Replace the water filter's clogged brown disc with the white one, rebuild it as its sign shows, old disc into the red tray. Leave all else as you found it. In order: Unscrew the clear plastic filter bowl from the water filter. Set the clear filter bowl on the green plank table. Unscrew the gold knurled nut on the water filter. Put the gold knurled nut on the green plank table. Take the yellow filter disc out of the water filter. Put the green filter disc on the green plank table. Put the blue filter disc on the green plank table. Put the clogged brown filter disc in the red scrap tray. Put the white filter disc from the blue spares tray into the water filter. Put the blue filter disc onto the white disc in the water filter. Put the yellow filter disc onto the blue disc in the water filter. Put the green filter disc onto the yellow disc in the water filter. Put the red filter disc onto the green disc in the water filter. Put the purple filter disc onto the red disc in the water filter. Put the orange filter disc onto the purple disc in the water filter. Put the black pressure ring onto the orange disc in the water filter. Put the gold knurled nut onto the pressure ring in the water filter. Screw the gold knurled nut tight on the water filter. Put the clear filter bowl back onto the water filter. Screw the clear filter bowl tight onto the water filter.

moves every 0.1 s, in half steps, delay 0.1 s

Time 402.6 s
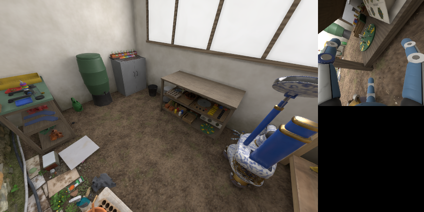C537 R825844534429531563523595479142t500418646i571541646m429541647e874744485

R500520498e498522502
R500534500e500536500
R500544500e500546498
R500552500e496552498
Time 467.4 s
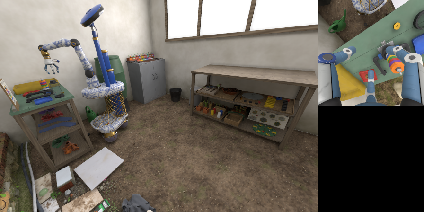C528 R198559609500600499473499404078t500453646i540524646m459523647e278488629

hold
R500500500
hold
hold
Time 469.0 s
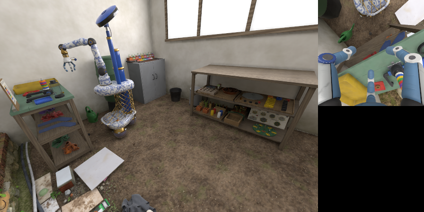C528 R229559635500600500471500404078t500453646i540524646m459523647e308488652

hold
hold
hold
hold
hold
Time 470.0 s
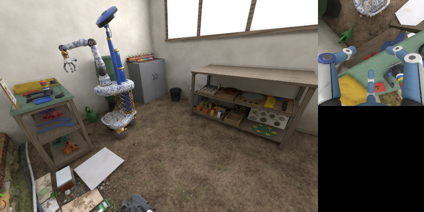C528 R229562634500600500471500404078t500453646i540524646m459523647e308492651

R500544500e500542500
R500550500e500542498
R500552500e500542498
R500544500e500542500
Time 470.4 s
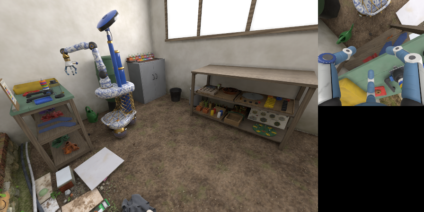C528 R229573634500600500471500404078t500453646i540524646m459523647e308501651

R500542500e500542500
R500542500e500542500
R500538500e500540500
R500538500e500540500
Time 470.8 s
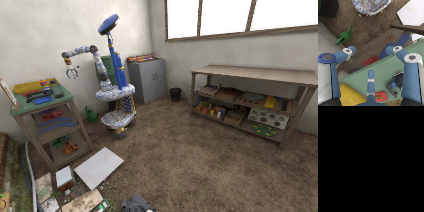C528 R229582634500600500471500404078t500453646i540524646m459523647e308511651

R500540500e500540502
R500542500e500540500
R500540500e500540500
R500538500e500540500
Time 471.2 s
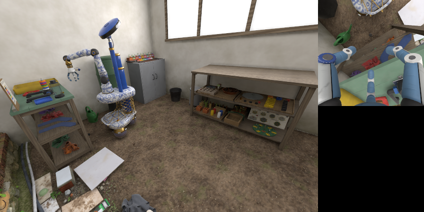C528 R229591634500600500471500404078t500453646i540524646m459523647e308519651

R500536500e500540500
R500540500e500540500
R500540500e500540500
R500538500e500540500
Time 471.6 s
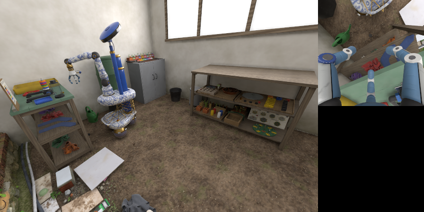C528 R229600634500600500471500404078t500453646i540524646m459523647e308528651

R500540500e500540500
R500538500e500540500
R500538500e500540500
R500538500e500542502
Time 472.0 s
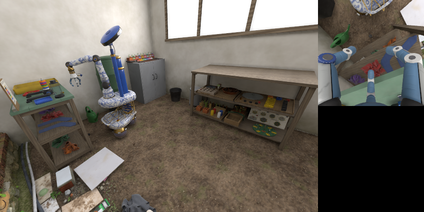C528 R229608634500600500471500404078t500453646i540524646m459523647e308537651

R500542500e500542500
R500542500e500542500
R500542500e500542500
R500542500e500542500
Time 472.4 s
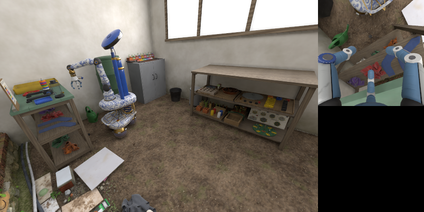C528 R229617634500600500471500404078t500453646i540524646m459523647e308546651

R500540500e500542500
R500536500e500542502
R500530500e500542502
R500522500e500532502
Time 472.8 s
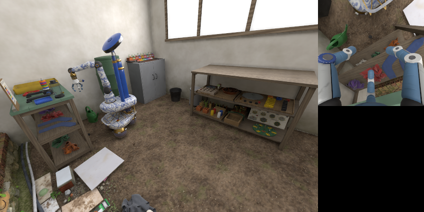C528 R229626634500600500471500404078t500453646i540524646m459523647e308555651

R500514500e500518500
hold
hold
R500506500
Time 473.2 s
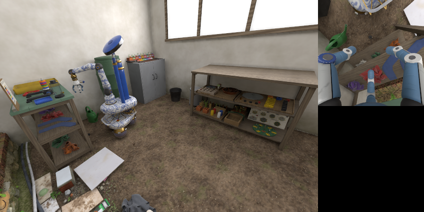C528 R229628634500600500471500404078t500453646i540524646m459523647e308557651

R500528500
R498554500
R496582500
R496602498
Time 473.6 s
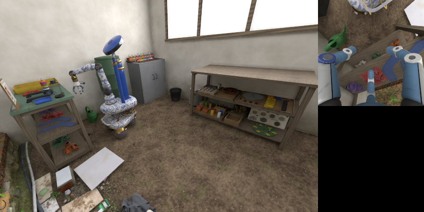C528 R229637634500600500471500404078t500453646i540524646m459523647e307558647

R498610498
R498612498
R496614498e456522426
R496614498e448528429
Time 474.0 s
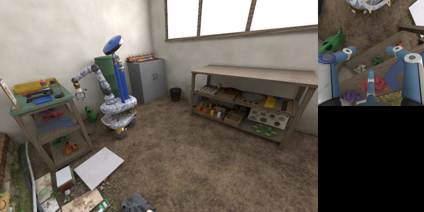C528 R228661634501600500471500404078t500453646i540524646m459523647e298561632

R496614500e441534440
R496612500e435538451
R496614498498498502500e429542459
R496612498
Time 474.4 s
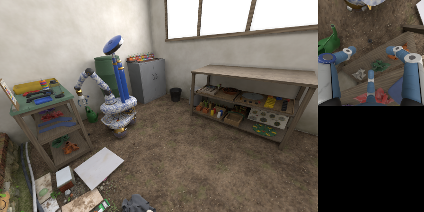C528 R227686634500600501471501404078t500453646i540524646m459523647e284570621

R496612498
R494612497
R490610497
R488608497
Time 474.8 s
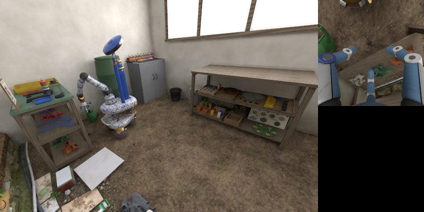C528 R226711634500600501471501404078t500453646i540524646m459523647e266582618

R483606496e424572506
R477604496
R474602497
R471598495
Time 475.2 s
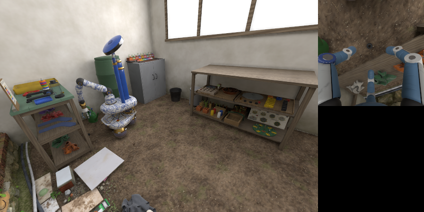C528 R223734634501600501471501404078t500453646i540524646m459523647e250599619

R467596495
R463594496
R461590496e464590504
R459588496
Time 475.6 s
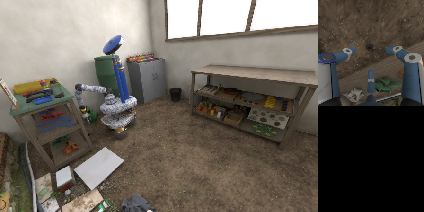C528 R216755634501600501471501404078t500453646i540524646m459523647e241619621

R459586494
R457588496
R457586496
R459584496
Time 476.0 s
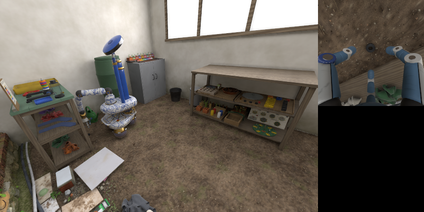C528 R208774634501600501471501404078t500453646i540524646m459523647e237640620

R465574496
R471558495
R481532496
hold
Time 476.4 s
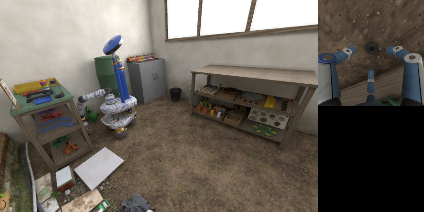C528 R201789633501600500471500404078t500453646i540524646m459523647e238655621

hold
hold
hold
hold
